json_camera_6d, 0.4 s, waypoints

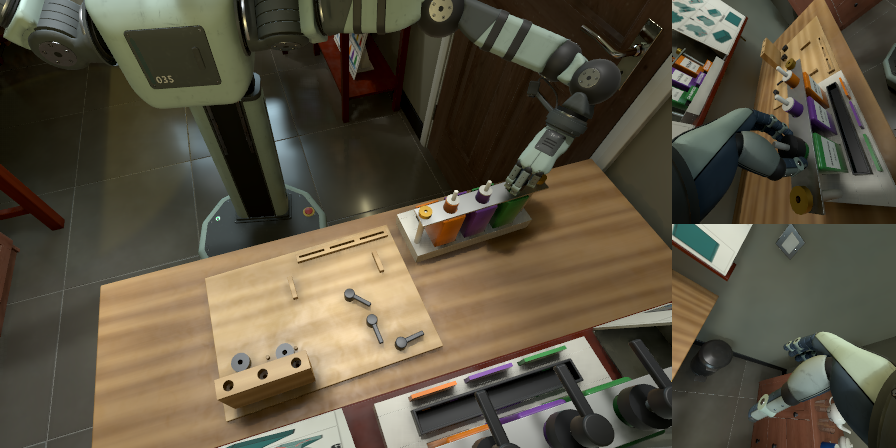R -618 -76 425, 4 54 84, -22 83 -52, 81, tips 13 -10 103, 18 89 104, 3 90 105, -11 90 102. L 357 -85 744, 3 53 85, 67 -64 37, 31, tips 15 -17 105, 20 -61 105, 5 -61 105, -8 -34 52. Base. Camera 1536, -3 -54 -84
{"right": {"position": [-0.618, -0.076, 0.425], "rotation": [0.975, 0.164, -0.150, -0.219, 0.825, -0.521], "gripper": 0.081, "thumb": [0.013, -0.010, 0.103], "index": [0.018, 0.089, 0.104], "middle": [0.003, 0.090, 0.105], "ring": [-0.011, 0.090, 0.102]}, "left": {"position": [0.357, -0.085, 0.744], "rotation": [-0.743, -0.554, 0.375, 0.668, -0.643, 0.374], "gripper": 0.031, "thumb": [0.015, -0.017, 0.105], "index": [0.020, -0.061, 0.105], "middle": [0.005, -0.061, 0.105], "ring": [-0.008, -0.034, 0.052]}, "base": [0.000, 0.000, 0.000]}

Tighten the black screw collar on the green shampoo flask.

{"right": {"position": [-0.618, -0.077, 0.425], "rotation": [0.975, 0.164, -0.150, -0.219, 0.825, -0.521], "gripper": 0.081, "thumb": [0.013, -0.010, 0.103], "index": [0.018, 0.089, 0.104], "middle": [0.003, 0.090, 0.105], "ring": [-0.011, 0.090, 0.102]}, "left": {"position": [0.355, -0.084, 0.744], "rotation": [-0.945, -0.261, 0.199, 0.327, -0.808, 0.490], "gripper": 0.044, "thumb": [0.014, -0.011, 0.105], "index": [0.020, -0.068, 0.105], "middle": [0.005, -0.067, 0.105], "ring": [-0.008, -0.034, 0.054]}, "base": [0.000, 0.000, 0.001]}
